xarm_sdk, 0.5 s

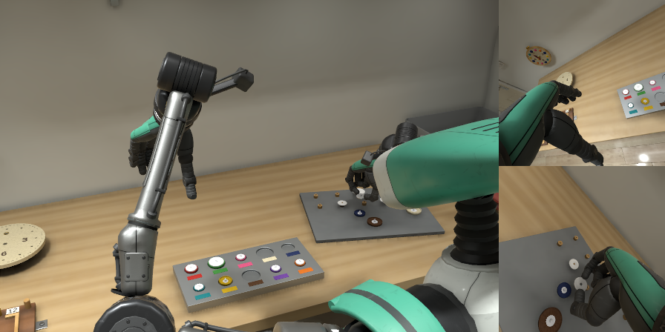R 588 -292 895, 0 0 -100, 100 0 0, 9, tips 17 29 106, 18 63 108, 6 43 66, -10 41 59, -21 40 54. L 467 284 1185, 0 0 -100, -100 0 0, 96, tips 15 12 123, 21 -106 124, 4 -106 125, -13 -107 122, -28 -104 102. Base. Camera -242 613 1578, 75 -50 -44, -57 -82 -3
right.set_servo_cartesian([588.5, -292.2, 894.5, 179.9, -0.3, 89.8])
right.set_gripper_position(83)
right.move_thumb(17.4, 29.0, 106.2)
right.move_index(17.6, 63.3, 108.3)
right.move_middle(6.3, 43.5, 66.3)
right.move_ring(-9.6, 41.1, 59.5)
right.move_little(-21.2, 40.5, 54.1)
left.set_servo_cartesian([467.2, 284.4, 1184.8, -180.0, 0.0, -90.0])
left.set_gripper_position(850)
left.move_thumb(15.0, 12.0, 123.1)
left.move_index(21.1, -105.7, 124.2)
left.move_middle(4.0, -106.2, 125.3)
left.move_ring(-12.5, -106.9, 121.5)
left.move_little(-28.1, -104.4, 102.2)
base.move(0.0, 0.0, 0.0)

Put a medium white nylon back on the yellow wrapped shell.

right.set_servo_cartesian([578.6, -164.2, 896.5, 179.7, -0.3, 94.9])
right.set_gripper_position(53)
right.move_thumb(17.2, 30.4, 105.0)
right.move_index(17.7, 59.2, 106.7)
right.move_middle(6.3, 43.5, 66.2)
right.move_ring(-9.7, 41.3, 59.2)
right.move_little(-20.9, 40.5, 54.1)
left.set_servo_cartesian([467.3, 284.5, 1185.1, -179.9, 0.0, -90.0])
